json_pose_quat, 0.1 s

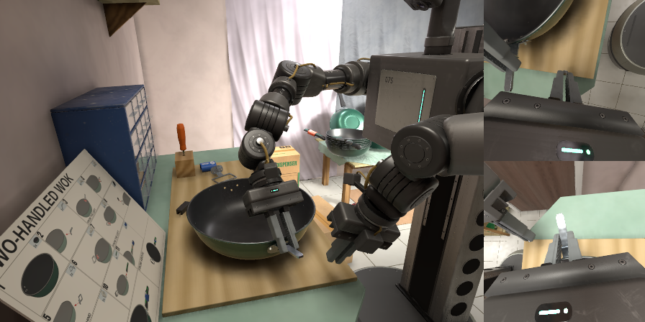R 542 271 106, -14 65 -74, 98 20 -1, 13. L 448 287 76, 31 -33 -89, -93 9 -36, 7. Base. Camera 695 733 475, -14 -92 -36, -98 17 -5
{"right": {"position": [0.542, 0.271, 0.106], "rotation": [0.280, -0.590, -0.724, -0.224], "gripper": 0.013}, "left": {"position": [0.448, 0.287, 0.076], "rotation": [0.010, -0.634, 0.738, -0.233], "gripper": 0.007}, "base": [0.000, 0.000, 0.000]}

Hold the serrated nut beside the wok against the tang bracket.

{"right": {"rotation": [0.279, -0.589, -0.724, -0.224], "gripper": 0.000}, "left": {"position": [0.462, 0.291, 0.071], "rotation": [-0.031, -0.646, 0.703, -0.296], "gripper": 0.000}}
